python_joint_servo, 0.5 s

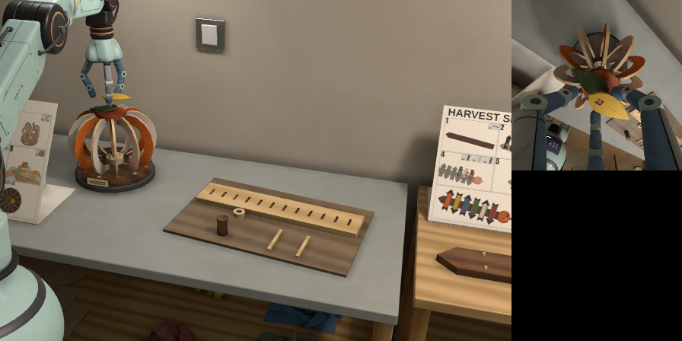R joints -7 52 40 -2 86 89, 653 72 247, -5 -3 -100, 14 -99 3, 51, tips 0 -39 147, 30 16 149, -25 12 153. Torso joints 307. Base. Camera -774 -700 831, 86 22 -45, 26 -97 3
arm.servo_j([-0.121, 0.908, 0.697, -0.039, 1.496, 1.555])
arm.gripper.move(0.051)
arm.move_thumb(0.000, -0.039, 0.147)
arm.move_index(0.030, 0.016, 0.149)
arm.move_middle(-0.025, 0.012, 0.153)
torso.move(0.307)
base.move(0.000, 0.000, 0.000)

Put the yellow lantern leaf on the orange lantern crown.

arm.servo_j([-0.116, 1.004, 0.533, -0.036, 1.613, 1.541])
arm.gripper.move(0.047)
arm.move_thumb(0.000, -0.039, 0.146)
arm.move_index(0.027, 0.016, 0.148)
arm.move_middle(-0.022, 0.011, 0.152)
